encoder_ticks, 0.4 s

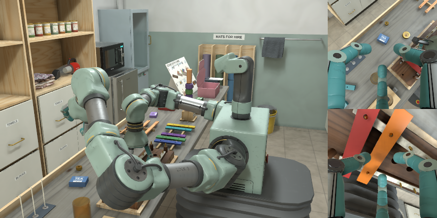R joints 100 6 -83 103 -117 114 -30, 394 65 89, 0 4 -100, 1 -100 -4, 45, tips 0 -31 147, 26 15 146, -26 15 147. L joints 119 64 -78 106 -94 89 -81, 492 250 326, 53 -53 -67, -38 -85 37, 43, tips 0 30 147, 26 -15 146, -25 -15 147. Torso joints 253. Base. Camera -67 1060 665, 31 -90 -30, -94 -33 -1
3182,2116,1108,3223,717,3348,1710,45,0,-31,147,26,15,146,-26,15,147,3408,2777,1166,3253,975,3055,1131,43,0,30,147,26,-15,146,-25,-15,147,253,0,0,2048

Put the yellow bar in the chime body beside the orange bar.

3214,2275,1134,3324,755,3393,1640,44,0,-31,147,26,15,146,-26,15,147,3407,2777,1166,3254,974,3055,1131,44,0,30,147,25,-15,147,-26,-15,147,253,0,0,2048
